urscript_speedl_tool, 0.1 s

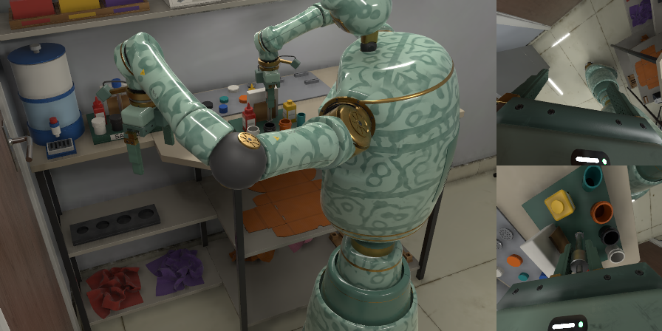R 50 772 1529, 2 100 0, 16 0 -99, 24. L -211 564 896, 0 100 0, 39 0 92, 110. Base. Camera 889, -2 56 83, 100 3 0

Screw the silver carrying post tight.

speedl(in_tool([0.000, 0.000, 0.000, -0.02, 0.01, 2.08]), a=5) # right
rq_move(255) # right
speedl(in_tool([0.000, 0.000, 0.000, 0.00, 0.00, 0.00]), a=5) # left
rq_move(0) # left
set_base([0.000, 0.000, 0.00])
